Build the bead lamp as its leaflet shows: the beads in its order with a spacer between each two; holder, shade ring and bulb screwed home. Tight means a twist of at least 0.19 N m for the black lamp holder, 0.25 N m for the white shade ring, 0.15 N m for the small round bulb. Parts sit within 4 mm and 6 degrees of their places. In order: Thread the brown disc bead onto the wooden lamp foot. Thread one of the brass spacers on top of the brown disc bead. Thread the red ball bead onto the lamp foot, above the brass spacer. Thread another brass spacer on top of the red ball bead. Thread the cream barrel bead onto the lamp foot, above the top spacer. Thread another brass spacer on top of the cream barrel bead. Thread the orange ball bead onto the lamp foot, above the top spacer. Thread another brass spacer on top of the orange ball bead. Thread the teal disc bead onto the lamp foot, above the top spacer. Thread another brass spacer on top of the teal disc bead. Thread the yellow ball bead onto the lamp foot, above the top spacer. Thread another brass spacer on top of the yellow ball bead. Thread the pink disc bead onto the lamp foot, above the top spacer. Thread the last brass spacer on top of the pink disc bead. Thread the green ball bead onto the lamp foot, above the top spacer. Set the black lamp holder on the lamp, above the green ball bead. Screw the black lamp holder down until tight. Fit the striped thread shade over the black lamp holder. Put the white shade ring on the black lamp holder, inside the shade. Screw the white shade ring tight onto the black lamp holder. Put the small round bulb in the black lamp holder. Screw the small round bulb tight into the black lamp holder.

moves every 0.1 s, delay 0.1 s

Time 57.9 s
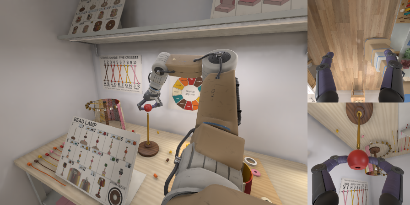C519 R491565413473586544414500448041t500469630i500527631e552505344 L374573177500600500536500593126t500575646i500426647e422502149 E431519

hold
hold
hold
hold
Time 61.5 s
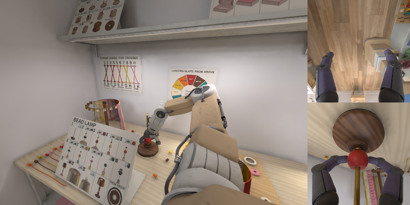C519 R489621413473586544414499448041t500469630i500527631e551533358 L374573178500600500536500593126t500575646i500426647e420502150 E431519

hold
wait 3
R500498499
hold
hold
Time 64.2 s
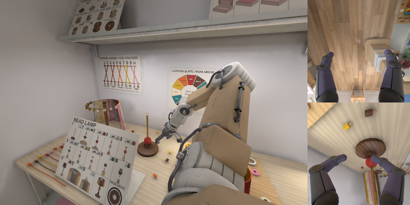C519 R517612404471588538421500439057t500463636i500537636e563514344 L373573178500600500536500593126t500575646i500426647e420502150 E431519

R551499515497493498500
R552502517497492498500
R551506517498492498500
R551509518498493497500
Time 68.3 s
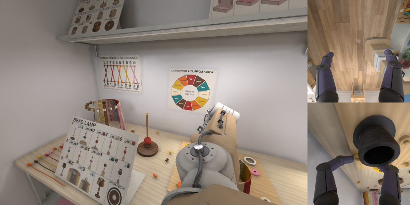C519 R571631422469593520446500416020t500480630i500517630e565549353 L373573178500600500536500593126t500575646i500426647e420502150 E431519

R483461497500502500500i500495498
R474458497500503501500t500504498i500494497e498458493
R468456497500503501500t500505498i500493497e497460491
R467458496500502501500t500506497i500492496
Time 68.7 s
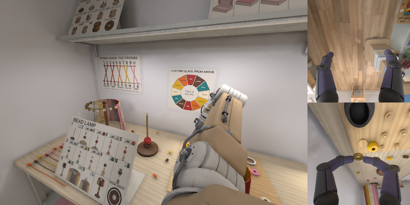C519 R562615421470593521443500418020t500481630i500517630e565532350 L373573178500600500536500593126t500575646i500426647e420502150 E431519

R467458497500503501500i500491496
R467458497500504501500i500490495
R468458496499505501500
R468458495499505501500t500507496i500489495
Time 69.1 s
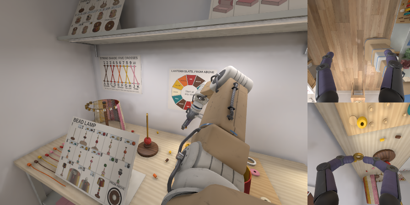C519 R548598420471593523439501421019t500481630i500517630e562517346 L373573178500600500536500593126t500575646i500426647e420502150 E431519

R467458495500506501500t500507497i500491496
R467458495500506500500i500490495
R466459495500506500500
R465461494500507501500t500506497i500491496
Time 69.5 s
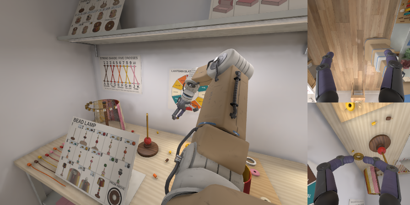C519 R533580419474593525432501427019t500481630i500517630e557505342 L373573178500600500536500593126t500575646i500426647e420502150 E431519

R463464494500508501500t500504498i500494498
R459466493500508501500i500495498
R457473493500508501500i500493497
R454479493500508501500t500503498i500495498e476493502
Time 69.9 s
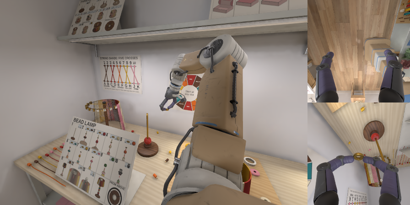C519 R516566416477593529423501436020t500481630i500517631e549497338 L373573178500600500536500593126t500575646i500426647e420502150 E431519

R453488493500509501500t500504498i500494497e478501508
R455497493500508501500i500493497e480505512
R462505493500506500500t500505497i500492496e482505512 L501499499
R473509495500504500500e486505509
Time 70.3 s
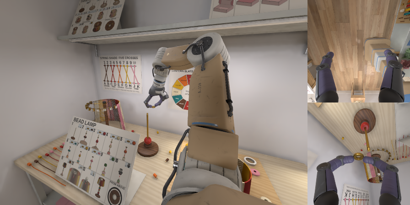C519 R497563414480593531416500446020t500481630i500517631e540496340 L374573178500600500536500593126t500575646i500426647e420502150 E431519

R484510496t500503498i500495498e491505507
R492508497e496504505
R497504498e498503503
Re499502502
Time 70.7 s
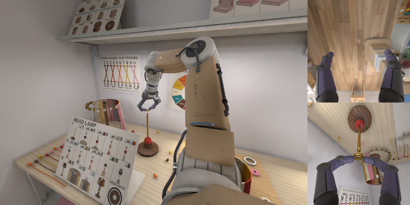C519 R490567413481593531415501448020t500481630i500517631e536497343 L374573178500600500536500593126t500575646i500426647e420502150 E431519

R501499498
hold
hold
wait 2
R501501499
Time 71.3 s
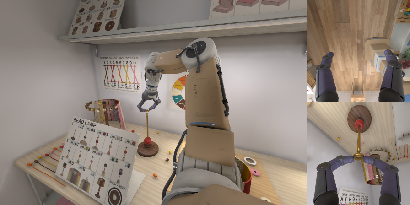C519 R490568413481593531415500448020t500481630i500517631e536498343 L374573178500600500536500593126t500575646i500426647e420502150 E431519

R501503499
R501503499
R501503498
R501503498
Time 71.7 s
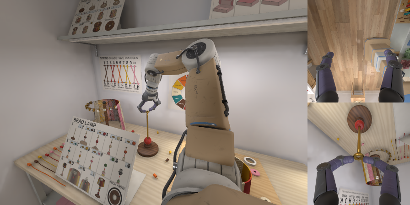C519 R490570413481593531415500448020t500481630i500517631e537499344 L374573178500600500536500593126t500575646i500426647e420502150 E431519

R501503498
R501503499
R501503499
R501504499
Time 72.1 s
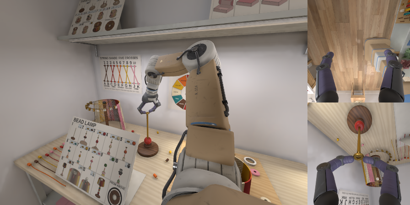C519 R490572413481593531415500448020t500481630i500517631e537499345 L374573178500600500536500593126t500575646i500426647e420502150 E431519

R501503498
hold
hold
hold
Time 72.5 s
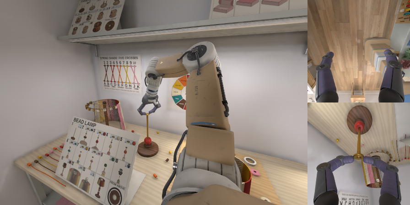C519 R490573413481593531415500448019t500481630i500517631e538500345 L374573178500600500536500593126t500575646i500426647e420502150 E431519

R501509498
R501521499
R501531499
R501536499t500503499i500494497
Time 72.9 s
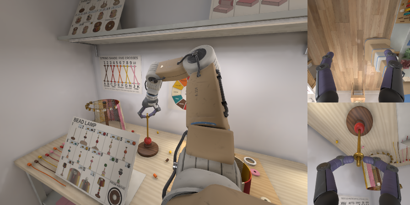C519 R490580413481593531415500448019t500481630i500517631e539502347 L374573178500600500536500593126t500575646i500426647e420502150 E431519

R501540498
R501541498e499519513
R501540498i500493496
R501538499t500504498i500492496
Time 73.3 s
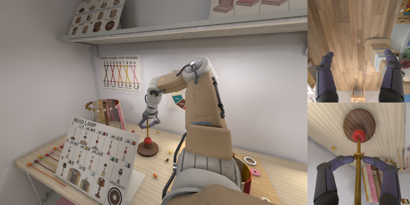C519 R490598413481593531415500448019t500481630i500517631e540510352 L374573178500600500536500593126t500575646i500426647e420502150 E431519

R501534499t500505498i500491496
R501529498t500506497i500490495
R501519498
R501511498
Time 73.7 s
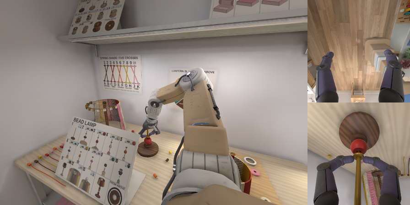C519 R490612413481593531415500448019t500481630i500517631e539519357 L374573178500600500536500593126t500575646i500426647e420502150 E431519

R501504499t500505497i500491496
Rt500503498i500495497
Ri500494497
hold
Rt500502499i500496498
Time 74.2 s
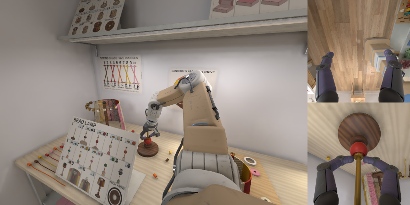C519 R490615413481593531415500448019t500481630i500517630e539521358 L374573178500600500536500593126t500575646i500426647e420502150 E431519

Rt500501500i500499500
Rt500499500i500501500
Rt500496500i500503500
Rt500494500i500506500
Rt500494500i500508500
Ri500506500
hold
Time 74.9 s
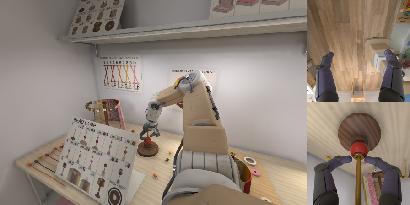C519 R490615413481593531415500448030t500476630i500522631e539521358 L374573178500600500536500593126t500575646i500426647e420502150 E431519

hold
hold
R501497497
R505493492
R509488486
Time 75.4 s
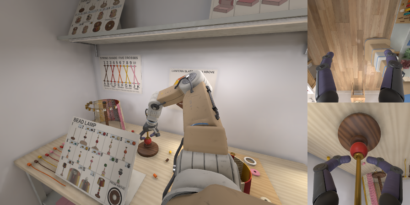C519 R490615413481593531415500448035t500474630i500525631e539521358 L374573178500600500536500593126t500575646i500426647e420502150 E431519

R512483480
R513481477
R512483480
R510487485
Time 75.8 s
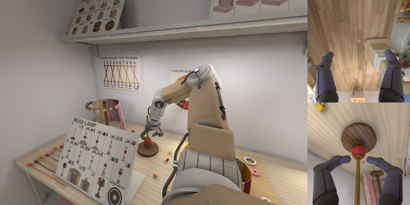C519 R495609406481593532415500448035t500474630i500525631e546514353 L374573178500600500536500593126t500575646i500426647e420502150 E431519

R505493492
R502496496
hold
hold
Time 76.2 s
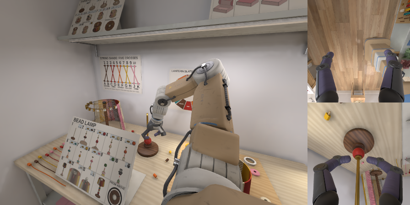C519 R497606402481593532415500448035t500474630i500525631e548511350 L373573178500600500536500593126t500575646i500426647e420502150 E431519

hold
B493503500
B481509500
B468514500
B457519501
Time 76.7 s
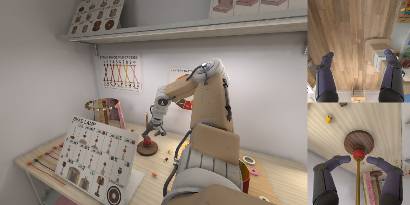C519 R498606401481593531415500448035t500474630i500525631e551511348 L374573177500600499536500593126t500575646i500426647e423502147 E431519

B450522501
B447524500
B445524500
B450522500
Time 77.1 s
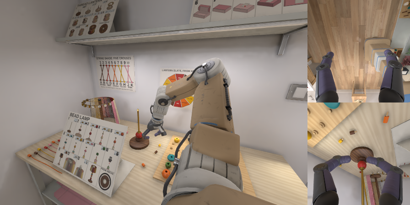C519 R497605402481593531415500448035t500474630i500525631e549511350 L374573177500600500536500593126t500575646i500426647e420502150 E431519

B458519501
B469514501
B482508500
hold
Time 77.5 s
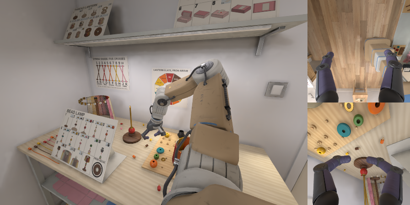C519 R496605402481593532415500448035t500474630i500525631e547512352 L373573178500600500536500593126t500575646i500426647e419503152 E431519

hold
hold
hold
hold
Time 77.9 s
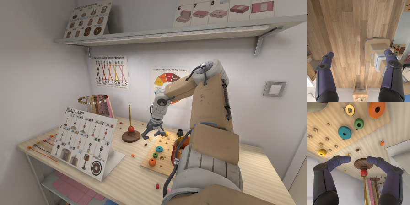C519 R497606402481593531415500448035t500474630i500525631e548511350 L373573178500600500536500593126t500575646i500426647e420502150 E431519

hold
hold
hold
R509498495t500494500i500506500
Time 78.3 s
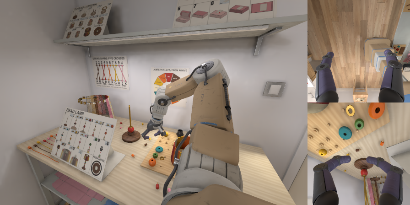C519 R497606402481593531415500448035t500474630i500525631e548511350 L373573178500600500536500593126t500575646i500426647e420502150 E431519

R519496489499499499500
R531494483495498498500
R542494479492497496500
R548493477491497494500
